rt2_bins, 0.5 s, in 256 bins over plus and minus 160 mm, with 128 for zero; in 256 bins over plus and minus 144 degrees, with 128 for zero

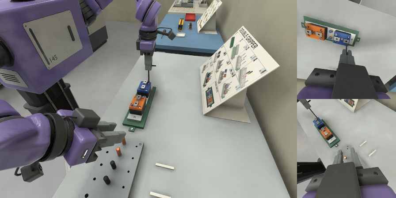R 449 -249 188, 33 63 -71, 88 -47 -1, 26. L 432 116 163, 0 1 -100, -11 99 1, 4. Base. Camera 580 -408 471, -20 71 -68, 96 27 0

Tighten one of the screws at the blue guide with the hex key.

0 128 128 128 128 128 128 183 128 128 128 128 128 80 255 128 128 128
